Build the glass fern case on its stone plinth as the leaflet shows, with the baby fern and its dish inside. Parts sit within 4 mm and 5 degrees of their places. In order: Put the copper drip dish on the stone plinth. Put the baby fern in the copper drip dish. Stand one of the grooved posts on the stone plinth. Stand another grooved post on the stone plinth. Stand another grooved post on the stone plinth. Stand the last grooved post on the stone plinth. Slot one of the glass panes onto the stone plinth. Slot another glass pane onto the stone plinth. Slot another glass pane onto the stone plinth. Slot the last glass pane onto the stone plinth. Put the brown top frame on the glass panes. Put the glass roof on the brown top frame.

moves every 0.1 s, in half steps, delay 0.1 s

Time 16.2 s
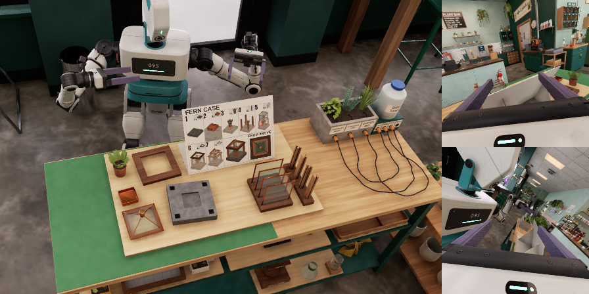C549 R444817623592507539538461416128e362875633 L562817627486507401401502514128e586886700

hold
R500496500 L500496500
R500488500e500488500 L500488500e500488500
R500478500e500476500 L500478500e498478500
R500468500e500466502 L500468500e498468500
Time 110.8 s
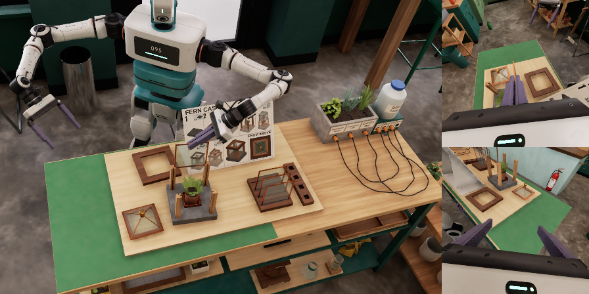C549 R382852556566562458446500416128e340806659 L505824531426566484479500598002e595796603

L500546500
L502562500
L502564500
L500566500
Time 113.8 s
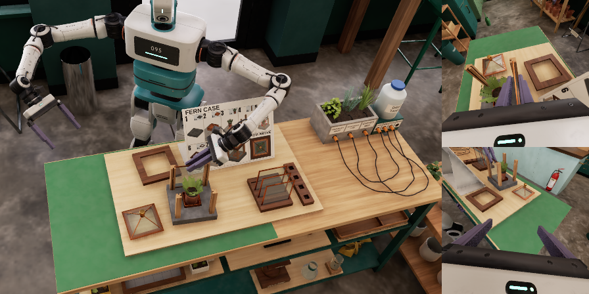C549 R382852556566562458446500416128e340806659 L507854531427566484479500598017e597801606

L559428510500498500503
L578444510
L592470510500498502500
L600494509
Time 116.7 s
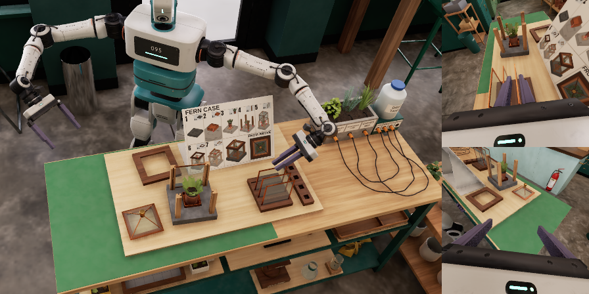C549 R382852556566562458446500416128e340806659 L595860540427563473469505595020e603800618

L486526498
L492516497
hold
hold
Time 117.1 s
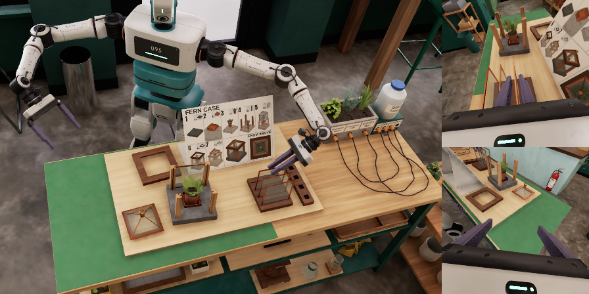C549 R382852556566562458446500416128e340806659 L592864539427563473469505595020e602801618

L502500500500500500480
hold
L500500500
hold
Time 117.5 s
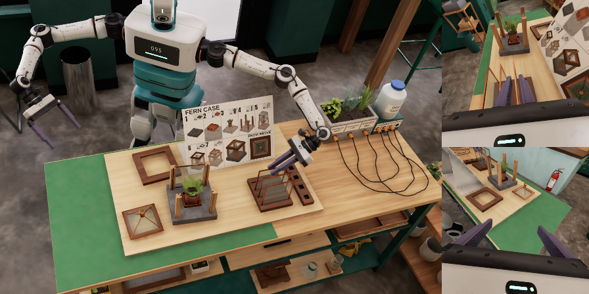C549 R382852556566562458446500416128e340806659 L592864539427563473469505595020e602801618

hold
hold
hold
hold
L500468502
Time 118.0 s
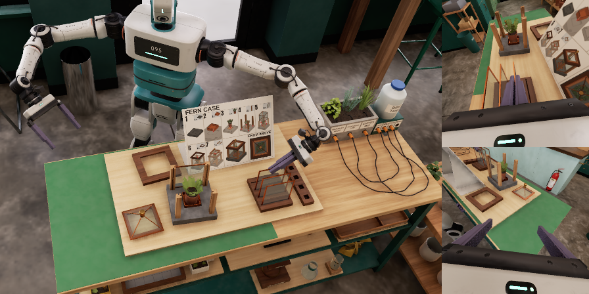C549 R382852556566562458446500416128e340806659 L592864539427563473469505595002e602801618

L494436501
L473422493
L447426480500502502500
L424440468
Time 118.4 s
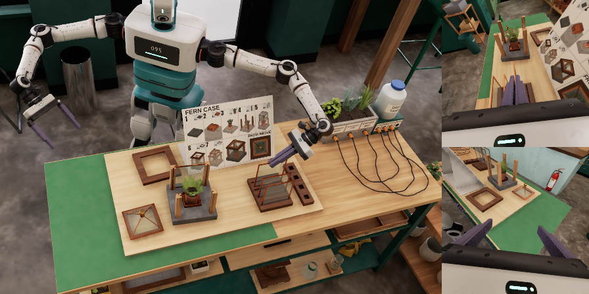C549 R382852556566562458446500416128e340806659 L586850537427563473470505595002e604798623

L411456462502502502500
L406460459
L406460455500502502500
L408460455500504500500
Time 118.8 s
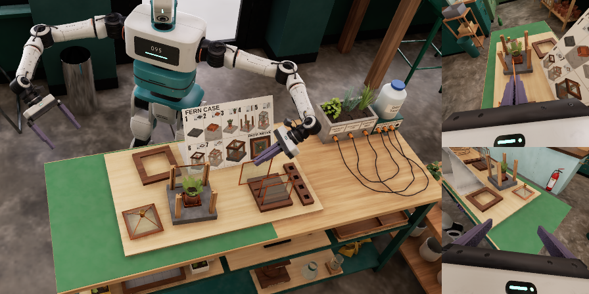C549 R382852556566562458446500416128e340806659 L567841528426563475471504596002e603798619

L410458456
L410456456500502502500
L412456456502502502500
L413454454502502502500
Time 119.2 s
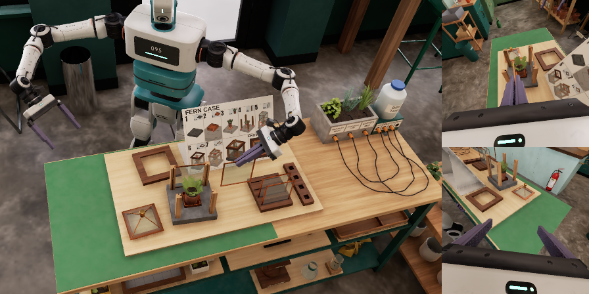C549 R382852556566562458446500416128e340806659 L547831519426563478473503596002e598800608

Re500500502 L415452453502502502500e460492436
L415452451500504500500e452486437
L418450449500502500500
L420448449502502500500
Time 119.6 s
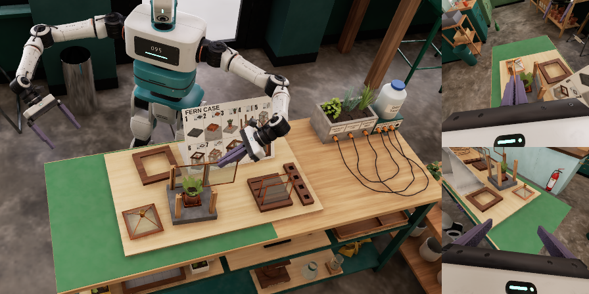C549 R382852556566562458446500416128e340806659 L529821508425563480476501597002e588797593

L423448450
L431468453500502502500
L446492460500502502500
L470520476
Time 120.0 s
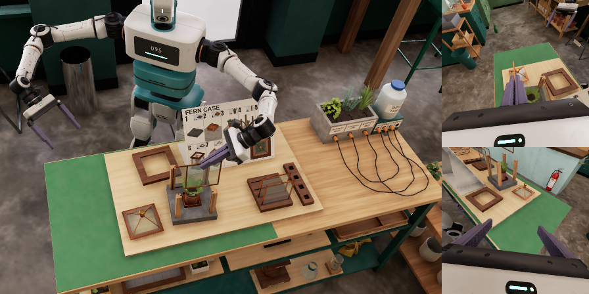C549 R382852556566562458446500416128e340806659 L514814498424563483478500598002e574794581

L491536492500500500500
L502530500
L502514500
hold
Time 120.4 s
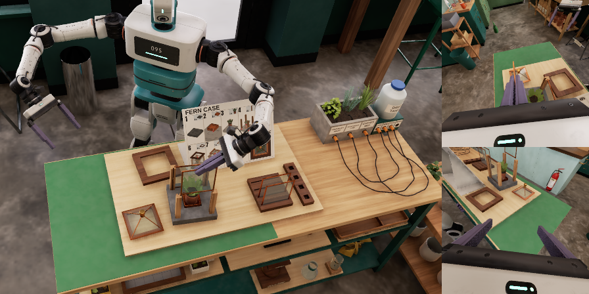C549 R382852556566562458446500416128e340806659 L513820497424563483478500598002e574796581

hold
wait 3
L500500500
L500502500
L500504500
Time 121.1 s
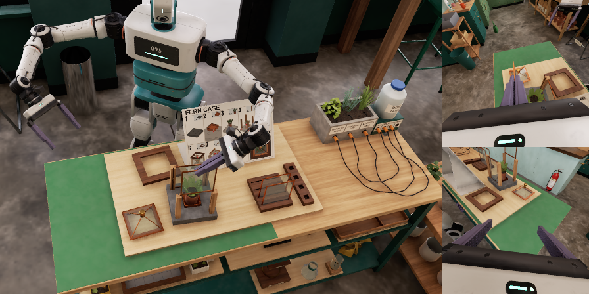C549 R382852556566562458446500416128e340806659 L513821497424563483478500598002e574796581

L500504500
L500506500
L500506502
L500506502
